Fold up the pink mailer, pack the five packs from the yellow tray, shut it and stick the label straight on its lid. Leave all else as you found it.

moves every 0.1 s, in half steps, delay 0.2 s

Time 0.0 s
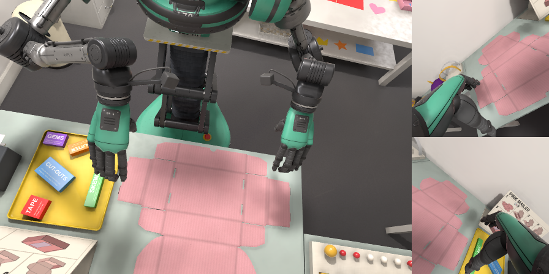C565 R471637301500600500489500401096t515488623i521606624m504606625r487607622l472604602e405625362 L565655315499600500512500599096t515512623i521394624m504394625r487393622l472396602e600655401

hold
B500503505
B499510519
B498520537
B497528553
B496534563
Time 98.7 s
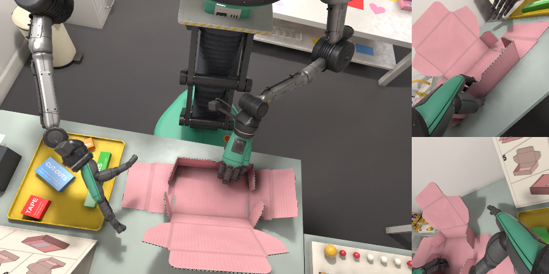C565 R473667286593535504491534406096t515464606i527644597m504645608r483644598l469625583e417609384 L535689314499600496529504596024t518448621i521412625m503406625r487414622l472412609e612639389

R564538505500490498500m500505496
R574538504500492498500m500504497
R574526502500494500500
R570514499
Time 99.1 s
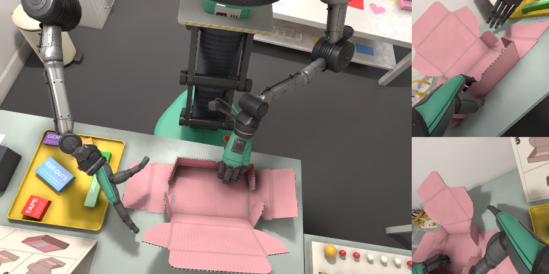C565 R482672287594534509496534406096t515464606i527644597m504652604r483645597l469625583e421612382 L535689314499600496529504596023t518448621i521412625m503406625r487414622l472412609e612639389

R568504495
R564502499e513500483
R551502510e504498494
R531504520498500500500e494500506
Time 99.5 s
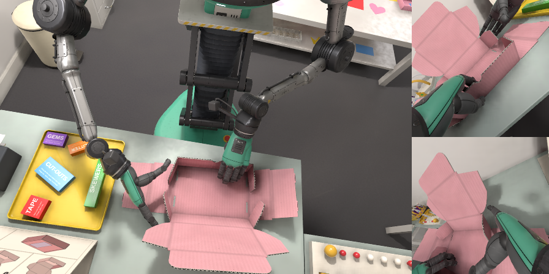C565 R497675288593534510498534406096t515464606i527644597m504654602r483645597l469625583e426616378 L535689314499600496529504596023t518448621i521412625m503406625r487414622l472412609e612639389

R518506531494500500500i501499501
R506504534492500500500i502498501
R502504532492500500500i503497502
R501506524494498500500i502497503
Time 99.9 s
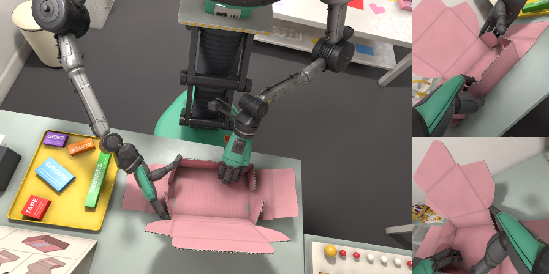C565 R503676292593535509497531405096t515464606i527644596m504654602r483645597l469625583e426616379 L535689314499600496529504596023t518447621i521412625m503406625r487414622l472412609e612639389

R503508514492498500500i500497504
R502508508490498500500i498497505
R502508504490500498500i495495507
R502508502492500498500i494495507
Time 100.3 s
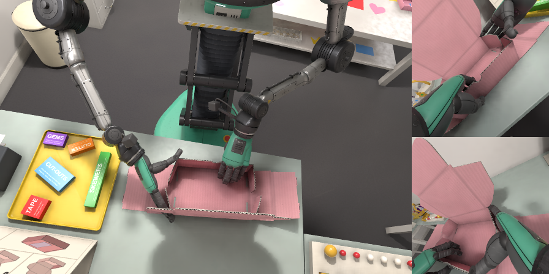C565 R503677296593536507498525403096t515464606i529644596m504654602r483645597l469625583e424618384 L535689314499600496529504596023t518447621i521412625m503406625r487414622l472412609e612639389

R504510504492498500500i494494507
R504512504492498500500i496498503
R506512506492498500500i500504495
R504512504492498500500i504505493
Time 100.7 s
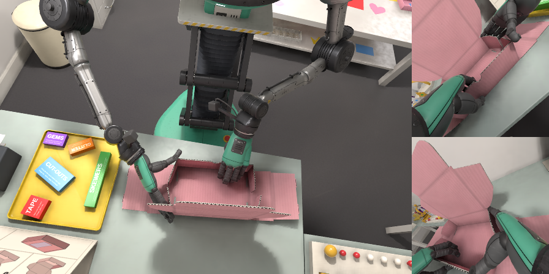C565 R502678296593537504497518402096t515464606i524643598m504654602r483645597l469625583e425621387 L535689314499600496529504596023t518447620i521412625m503406625r487414622l472412609e612639389

R504510504492498500500i507505493
R502512502490498500500t499500500i509504493
R502512502490500500500i509504493
R502514502490500500500i505503494
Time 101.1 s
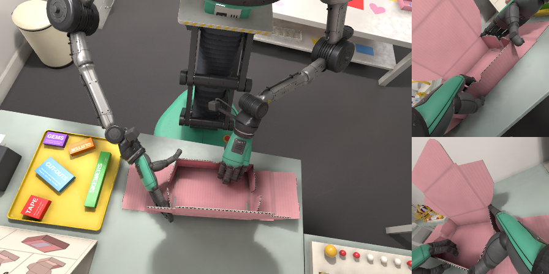C565 R502679297593537502498512401096t518463606i528648591m504654602r483645597l469625583e427624390 L535689314499600496529504596023t518447620i521412625m503406625r487414622l472412609e612639389

Ri499502496
Ri493500501
Ri488498503
hold
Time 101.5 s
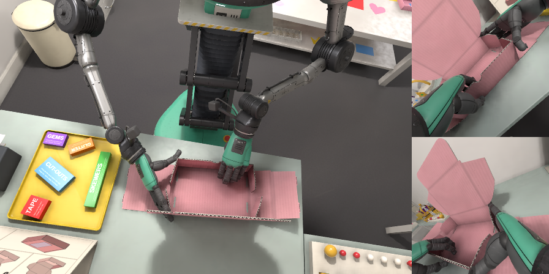C565 R502681298593537501498507400096t515463606i532650587m504654602r483645597l469625583e429627392 L535689314499600496529504596023t518447620i521413625m503406625r487414622l472412609e612639389

Ri500493509
Ri506487515
Rt500502502i499477520m500484508r505485508l501499502
R504500498t500501501i496479517m500480506r505486507l501500500
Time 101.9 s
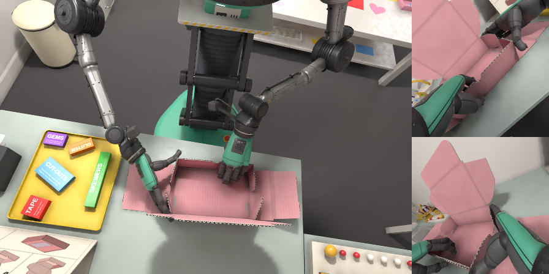C565 R502681297593537501498507400096t515463606i523647591m504654602r483645597l469625583e430627392 L535689314499600496529504596023t518447620i521413625m503406625r487414622l472412609e612639389

R508502500i495480514l500500499
R508504502i497481511m500493498l500501499
R506504502t500499499i498482510m500494499
Ri499482510m500493500
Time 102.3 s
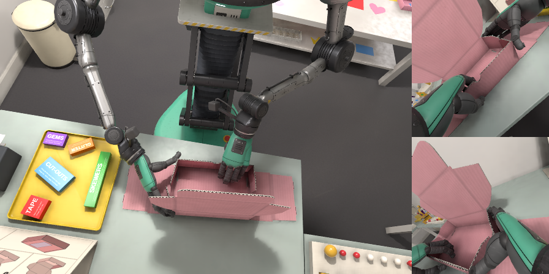C565 R502680296593537499496506400096t515464607i521634604m504636608r487631605l469625584e430627392 L535689314500600497529503596022t518447620i521413625m503406625r487414622l472412609e612639389

R508506504m500494500
hold
Rm500497501
Ri499488507
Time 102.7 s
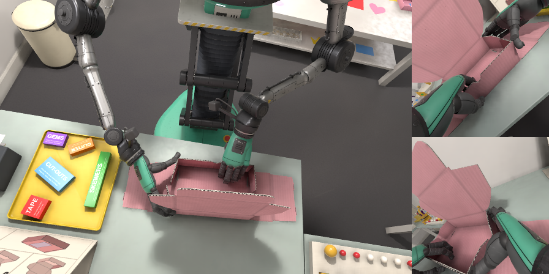C565 R501680295593537499496506400096t515463606i521628607m504629607r487631604l469625583e430628391 L535689314500600497529503596022t518447621i521414625m503407625r487414622l472412609e612639389

Rm500498502
Rt501501501i499489507 L502508500t498506502i500501500m501506501
Rm500499502 L502494500t500501500i500501500m500501500
Ri500491506 L502476498i500499500m500498500r500499500l500499500
Ri500496503m500502500 L502454496t501498499i500497500m500495500r500498500l500498500
Ri501501500 L506432494t501500499i500496500m500495500r500497500l500498499
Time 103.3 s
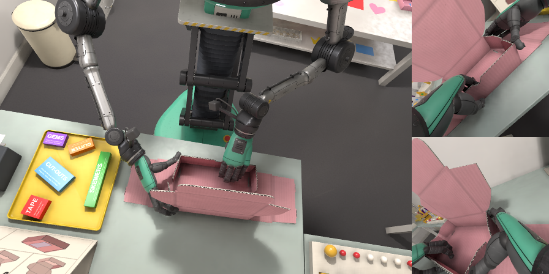C565 R502681296593537500497506400096t515464606i520621612m504628609r487631604l469625583e430628391 L536689315500600498529502596024t516451622i521415625m503410626r487414622l472412609e612639389

Ri501504498 L508416496t501502500i500496500m500496500r500497500l500498499e513486475
Ri501506497 L510412496t500514501i500493500m500493500r500493500l500493497
Ri501506497 L510424498t499532502i500489500m500489499r500488500l500490496
Ri501506496 L508446498t498533503i500492500m501492500r500492500l500492497
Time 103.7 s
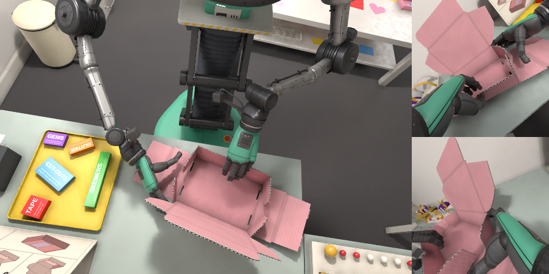C565 R502681296593537501498507400096t516464606i521621612m504630609r487631604l469625583e430628391 L537674313500600499529501596030t517452621i521410625m503403626r487411622l473412610e614638385

Ri500505497 L504474500t498527502i500498500m501497500r500497499l499493497
Ri500503497 Li500503500m501502500r500502499l499497499
Li500504500m500504500r500504500l499499500
Lt500503500i500504500m500504500r500504500l499501500
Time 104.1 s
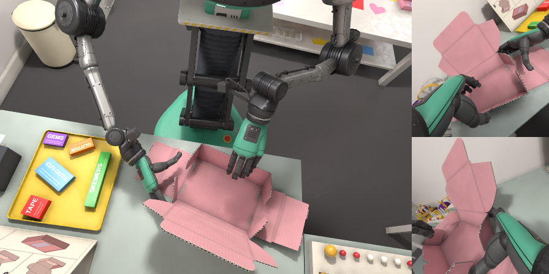C565 R502681296593537501498507400096t516464606i521629608m504630609r487631604l469625583e430628391 L538665313500600499529500596074t515487625i521402626m504395626r487402622l473405607e615636382

Li500504500m500504500r500504500l500502501
Li500504500m500504500r500504500l500503501
Li500504500m500505500r500504500l500504502
Li500504500m500505500r500505500
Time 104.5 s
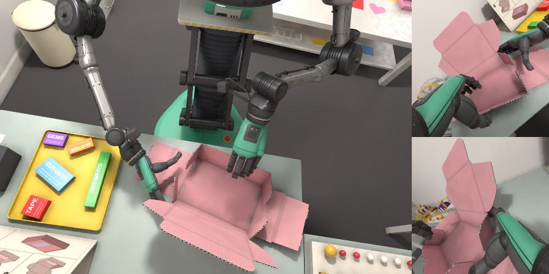C565 R502681296593537501498507400096t516464606i521629607m504630609r487631604l469625583e430628391 L538665313500600500529500596073t515491625i521407626m504400625r487407621l472405607e615636382

Li500504500m500505500r500505500l500504501
Li500504500m500504500r500504500l500502500
Lm500504500l500502500
Lm500504500
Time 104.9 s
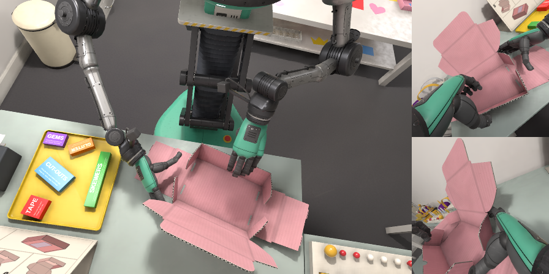C565 R502681296593537501498507400096t516464606i521629607m504630609r487631604l469625583e430628391 L538665313500600500529500596067t515492625i521412626m504406625r487413622l472411609e615636382

Lm500505500
R496498500 L502502500m500505500
R482496501 L514518497500506500500m500504500
R466494502 L530536495500512500500
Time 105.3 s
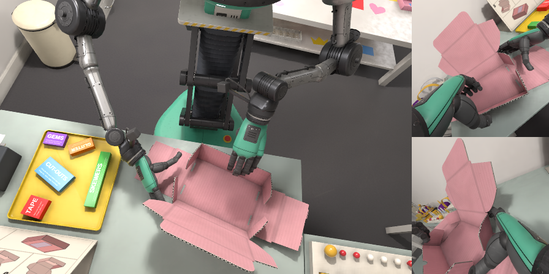C565 R502681296593537501498507400096t516464606i521629607m504630609r487631604l469625583e430628391 L538665313500600500529500596064t515492625i521414626m504411625r487414622l472412609e615636382

R454492502 L538550494500514500500
R446486503 L538556494500514500500
R438478505 L526558497500510500500
R432468505 L512558499
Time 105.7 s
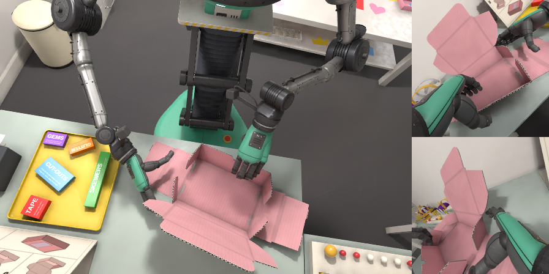C565 R495680297593537501498507400096t516464606i521629607m504630609r487631604l469625583e428626393 L544673312500600500536500593062t515492625i521414626m504414625r487414622l472412609e620634385

R428460504 L502558502
R432460505500498502500 L500554504
R451472514495494510500 L502534508
R475486523487488523500 L505512512
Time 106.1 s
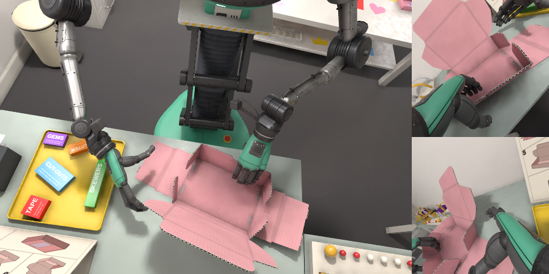C565 R481673297593538500498507400096t516464606i521629607m504630609r487631604l469625583e422622396 L546685312501600500539500592062t515492625i521414626m504414625r487414622l472412609e622634388

R487492529483484529500 L507500514
R490494531484482531500 L507500516
R488494531486484531500 L503498516500498500500
R487494529486484531500 L501498518
